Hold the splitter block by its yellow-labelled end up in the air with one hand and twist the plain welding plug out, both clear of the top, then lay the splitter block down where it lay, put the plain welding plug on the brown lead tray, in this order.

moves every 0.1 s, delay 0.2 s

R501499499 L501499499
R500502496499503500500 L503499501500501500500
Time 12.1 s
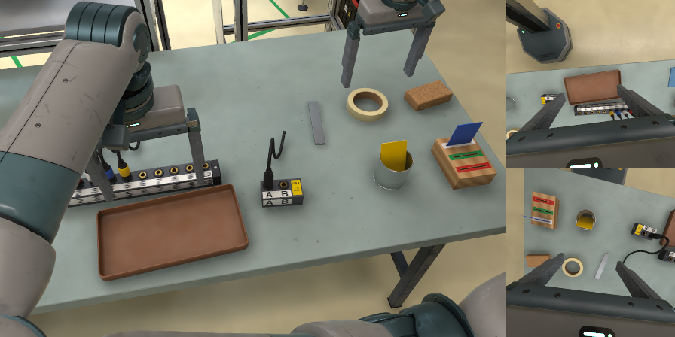C552 R565649425500600500403500475128e648595408 L464637347500600500403500475128e456580263

R497506492496508499460 L505499504500502500460
R492512486493515499460 L509500509500504500460
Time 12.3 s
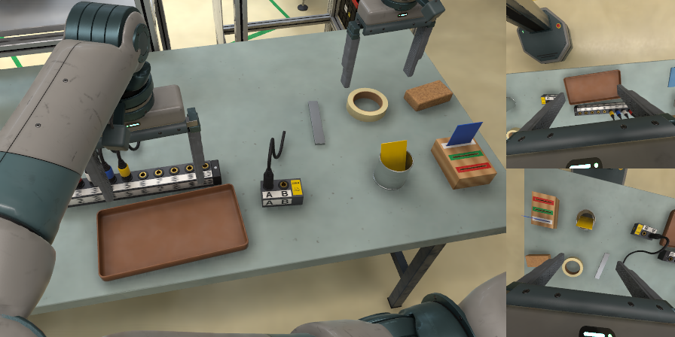C552 R565649425500600500403500475128e648595408 L464637347500600500403500475128e456580263

R488517480490523499473 L513500514500506500460
R484521474488528500500 L515501518500507500462
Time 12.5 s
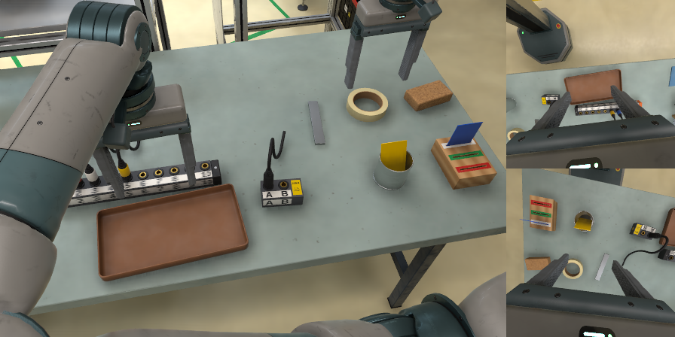C552 R565650423501600498402500480092e648595408 L465637348500600500403500477088e456579263

R483522472486530501500 L517501519500508500500
R482522471486531502500 L518501519501508500500
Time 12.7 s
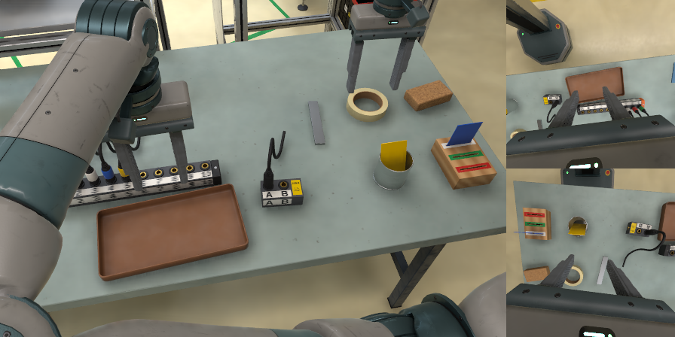C552 R562653420501600492400500494080e646597409 L467637351500600500402500480050e457578265

R481522471486531503500e501518507 L518500519501508500500
R480522470486531504500e506517507 L517500519501508500500
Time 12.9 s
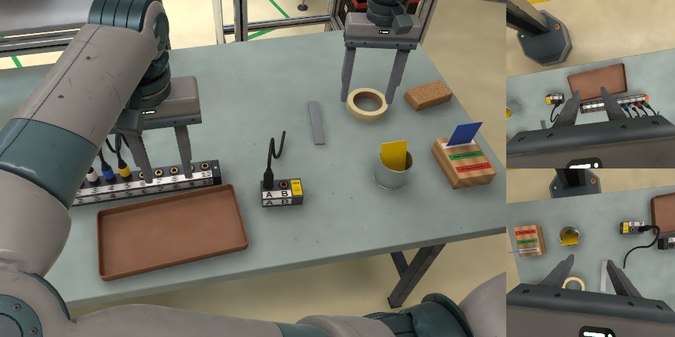C552 R559657415498599484401500511080e644599410 L469638354500600499401500484050e458576269

R479521471486531506500e511517507 L516501519500508500500
R479522472487531507500 L517501519500508500500
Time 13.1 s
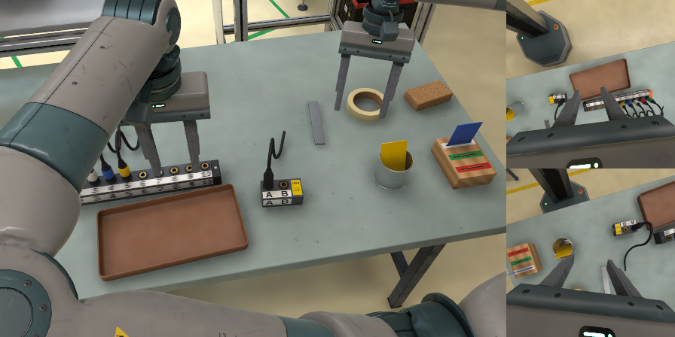C552 R556661411493597477404500529080e644602411 L472638357500600500401500489050e459574272

R479522473488531508500 L517501520500508500500
R478521474489531510500 L517500520501508500500
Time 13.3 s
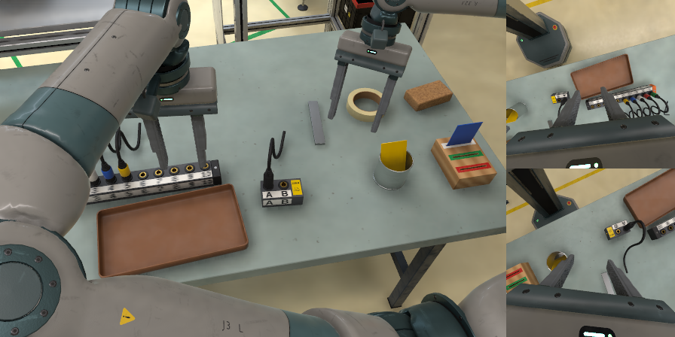C552 R552665406486595472411500545080e646604412 L474638361500600499400500494050e460573276

R478521475489531511500 L517501519501507500500
R477522477490532512500 L517501519501508500500
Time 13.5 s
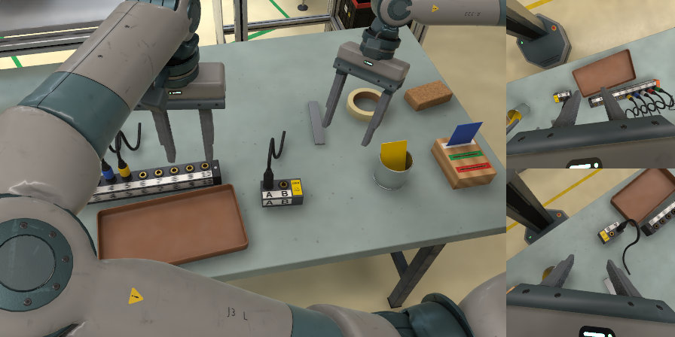C552 R549669402477592469420500561080e648607413 L477639364500600499400500498050e461571280

R477522479491532512500 L517501519500508500500
R476523480493531513500e514501501 L517501519500508500500
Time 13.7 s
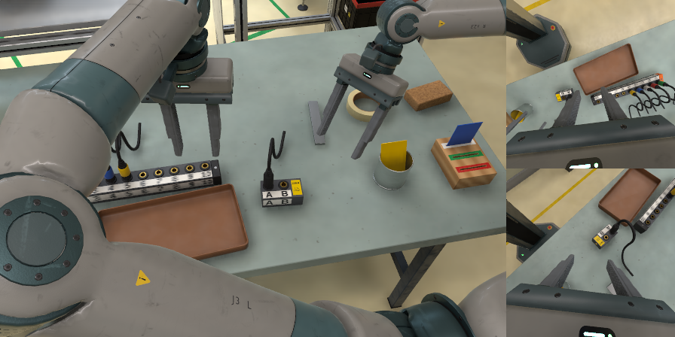C552 R545673398466589469433500574080e652610414 L480639367500600500400500503050e462570283

R476523482494531514500e507489497 L517501519501508500500
R479520484495528513500 L515500517501507500500
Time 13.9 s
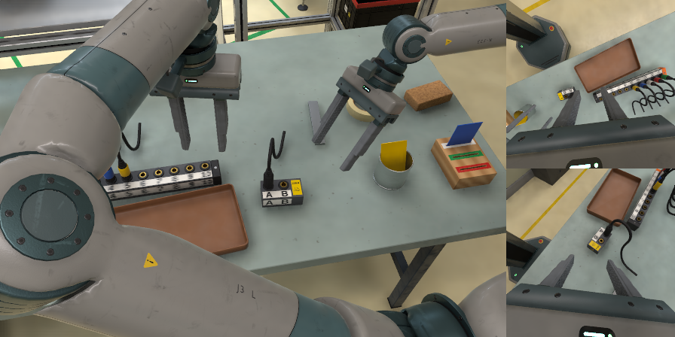C552 R541677394455585472448500585080e655611415 L482639371500600499400500507050e463569287

R484516487497523511500e491470490 L512500513501506500500e500504520
R487513490498518509500e485469489 L511499511e496508518
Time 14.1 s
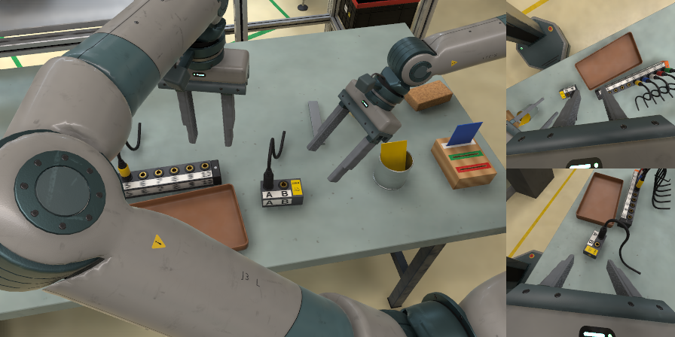C552 R536681392444580479464500593080e657610414 L485640374499600500401500512050e464567291

R490512493499515508500e484479492 L509500509500504499500e495509516
R492511494499513507500e488493497 L507500508e498505514
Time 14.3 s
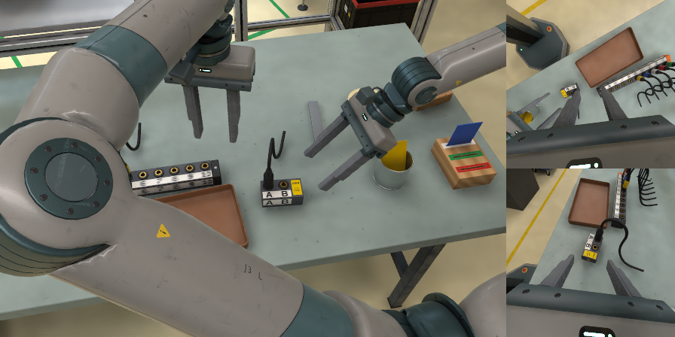C552 R534684390437576485477500597080e656606413 L487640377499600500401499515050e465567293

R495507495499509505500e492502500 L506500506500503500500
R497503496e495503501
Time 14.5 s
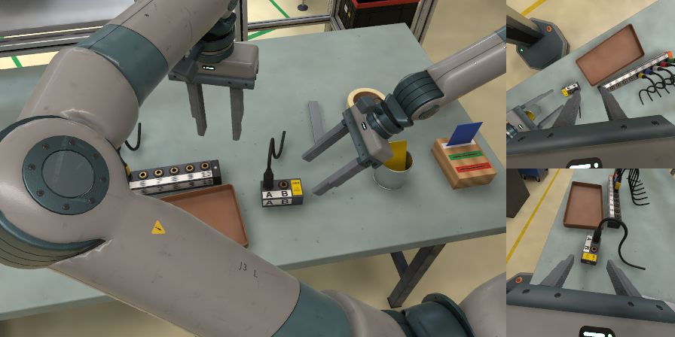C552 R532686389433573490485499599080e653601411 L488640378500600500401500517050e464569296

R499500498499502502500e497501500 L503499501
Re498500500
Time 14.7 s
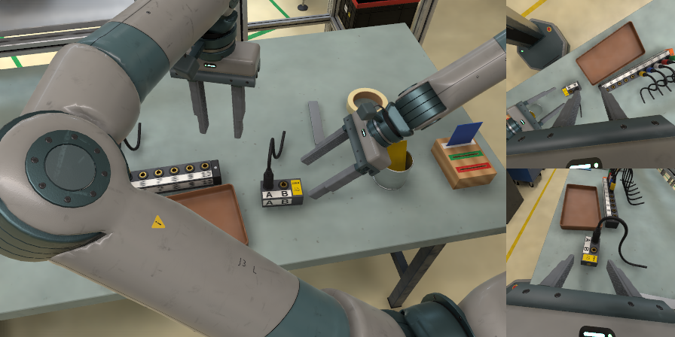C552 R531687388430572493490500599080e652601411 L488640379500600500402500519050e464569298

hold
R501499499
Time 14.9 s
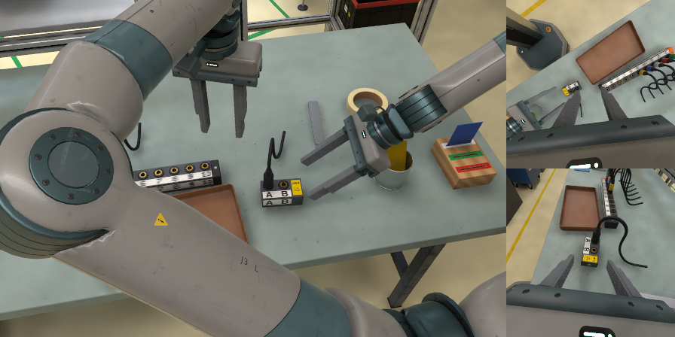C552 R530687388430571493491500600080e651601411 L489640380500600500402500519050e464569298

hold
hold
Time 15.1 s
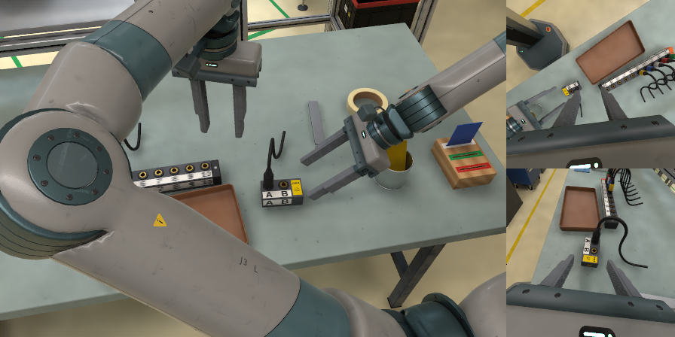C552 R530687388430571493491500600080e651601411 L489640380500600500402500519050e464569298

hold
R502499498 L502498499
L503497498
R502498498
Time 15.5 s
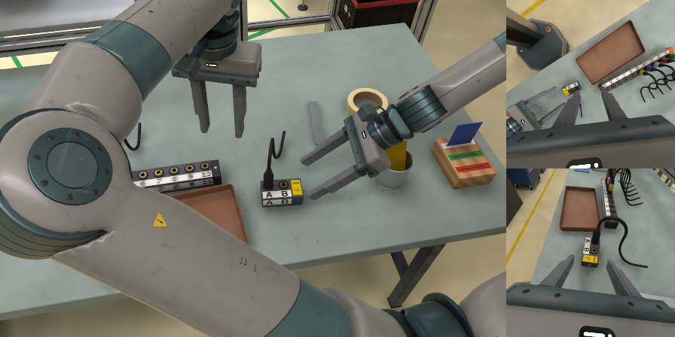C552 R530687388430571493491500600080e651601411 L489640380500600500402500519050e464569298

hold
hold
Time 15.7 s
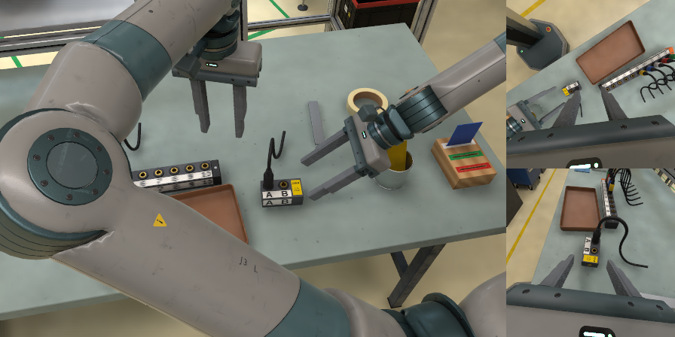C552 R531687388430571493491500600080e652601411 L489640379500600500402500519050e464569298

hold
hold
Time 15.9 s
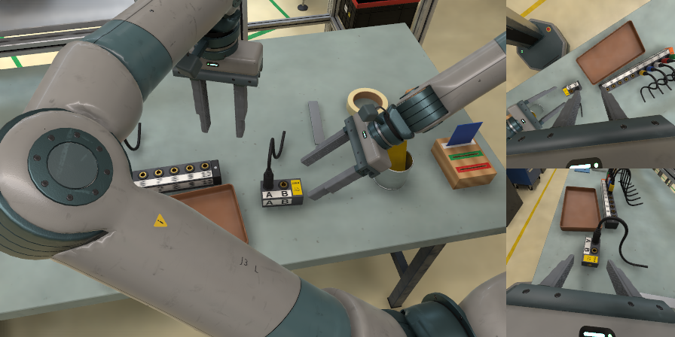C552 R531687388430571493491500600080e652601411 L489640379500600500402500519050e464569298

R495512499500501500488
R488523498
R484531498e479534509
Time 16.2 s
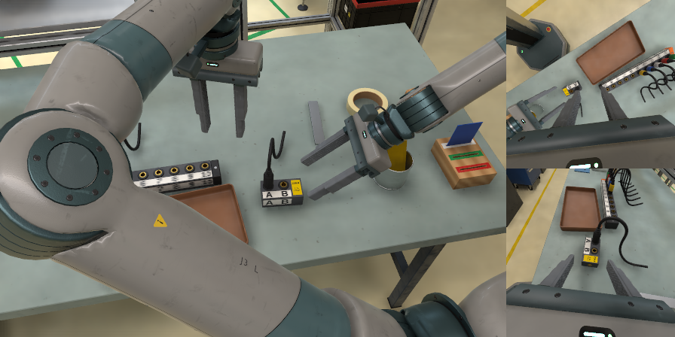C552 R531687388430571493491500600080e652601411 L489640379500600500402500519050e464569298

R483529498e479531507
R488522498
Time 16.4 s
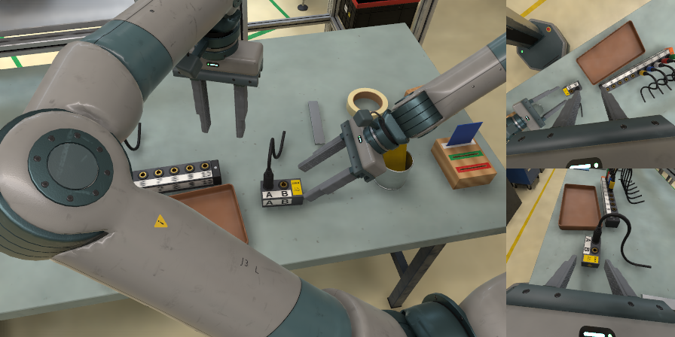C552 R528691387430571494491500600068e650605412 L489640379500600500402500519050e464569298

R492514498
R497507499
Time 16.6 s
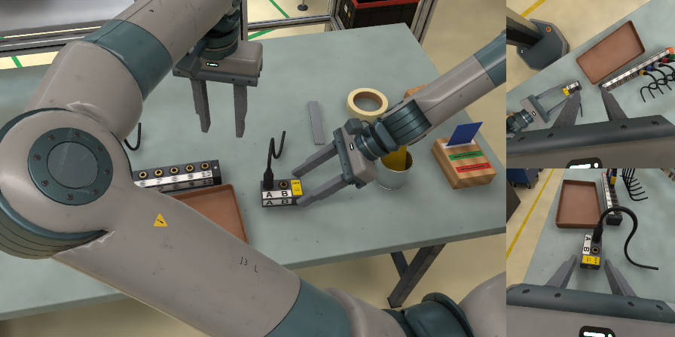C552 R525697387430571494492500600068e646610414 L489640379500600500402500519050e464569298

hold
hold
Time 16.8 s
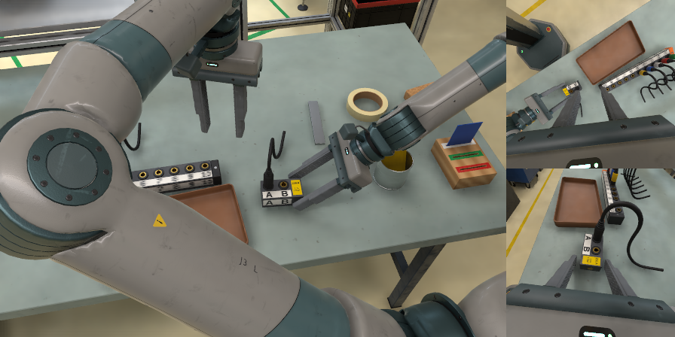C552 R524699387430571494492500600068e645614414 L489640379500600500402500519050e464569298

R501499499501500500460
R501499499501500500460
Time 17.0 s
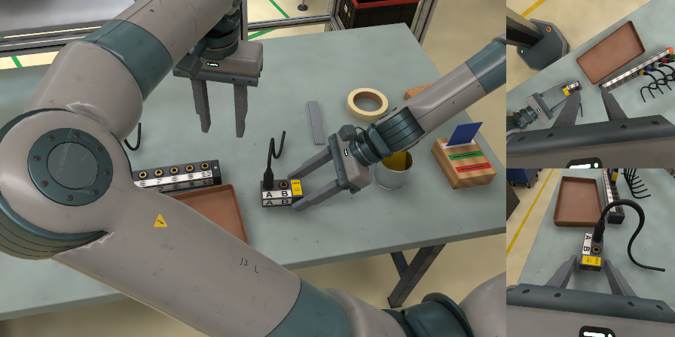C552 R524699387430571494492500600068e644615415 L489640379500600500402500519050e464569298

R501499499500500500460
R501499499500500500490
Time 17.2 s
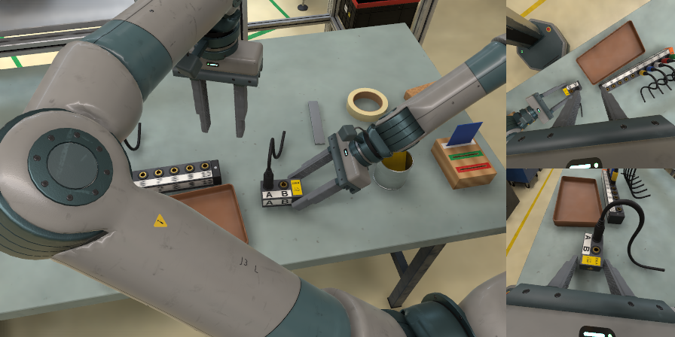C552 R524699387430571494492500600050e644615415 L489640379500600500402500519050e464569298

R501499499500500500490
R501499499500500500490
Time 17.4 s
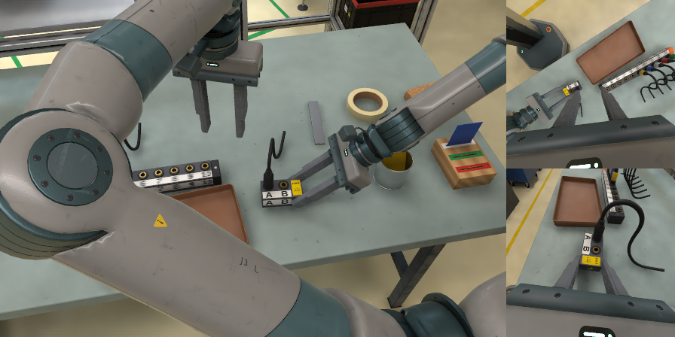C552 R524699387430571494492500600050e644615415 L489640379500600500402500519050e464569298

hold
hold
hold
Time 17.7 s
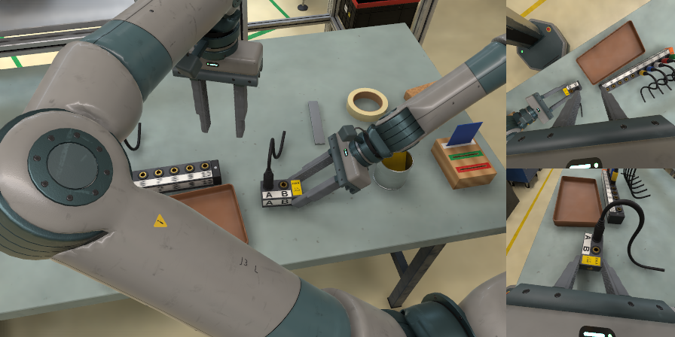C552 R524699387430571494492500600050e644615415 L489640379500600500402500519050e464569298

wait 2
R501489499 L511499503
R501478499 L522500507e505499517
R501464499e500461489 L535501512e504503527
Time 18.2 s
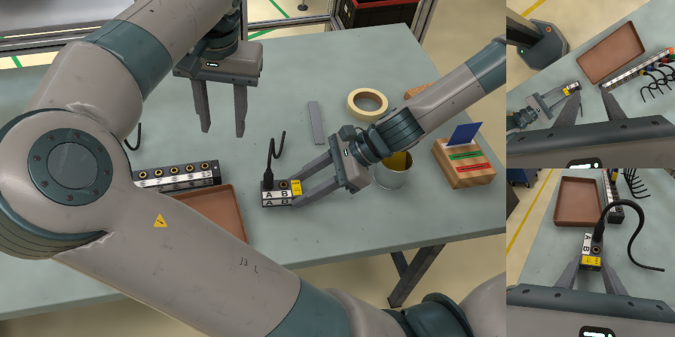C552 R524699387430571494492500600050e644615415 L489640379500600500402500519050e464569298

R501456499e501453485 L542503515e503507534
R501451499e501448481 L545510516e505508537
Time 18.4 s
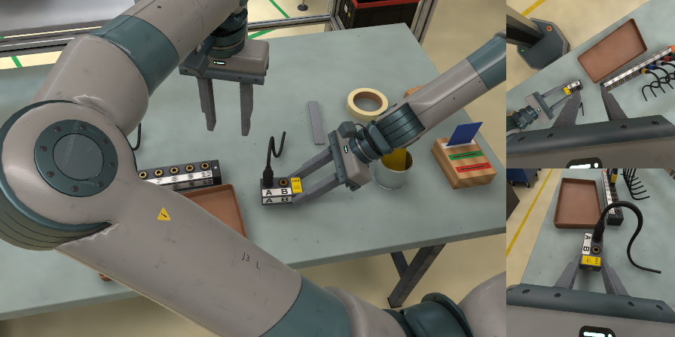C552 R524696387430571494492500600050e644612414 L493640381500600500402500519050e465568299

R501451499e502450479 L542516515e504512537
R501457499e502459481 L532521511e501512530
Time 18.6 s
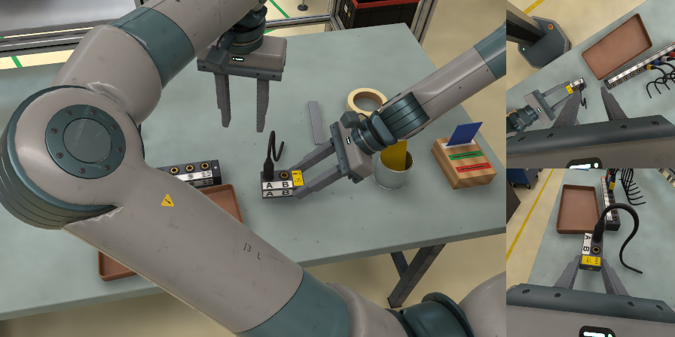C552 R524689387430571494492500600050e644604412 L500641384499600500402499519050e466569304

R500466499e503471486 L521521507e499511521
R500479499e502484492 L511515503
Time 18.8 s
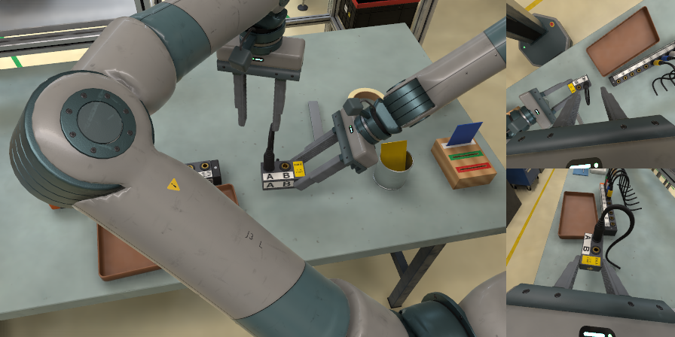C552 R524681387430571494492500600050e645596408 L506644387499600500402499519050e467570310

hold
R501495499
